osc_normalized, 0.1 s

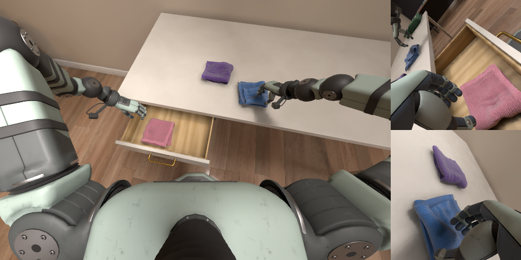R 503 -307 876, 6 3 -100, 94 34 6, 42, tips 12 12 104, 17 66 105, 3 67 105, -10 67 102. L 426 264 841, 0 0 -100, 4 100 0, 34, tips 13 -16 104, 17 -63 105, 4 -63 105, -10 -63 102. Base. Head 0 66. Camera 114 -1 1398, 41 0 -91, 0 -100 0

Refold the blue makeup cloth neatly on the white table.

[-0.016, 0.029, -0.010, 0.001, 0.000, -0.106, -0.04, 0.000, 0.000, 0.000, 0.000, 0.000, 0.000, 0.000, 0.000, 0.000, 0.000, 0.000, 0.000, 0.000, 0.000, 0.000, 0.000, 0.000, 0.000, 0.15, 0.000, 0.000, 0.000, 0.000, 0.000, 0.000, 0.000, 0.000, 0.000, 0.000, 0.000, 0.000, 0.000, 0.000, 0.000, 0.000, 0.000]
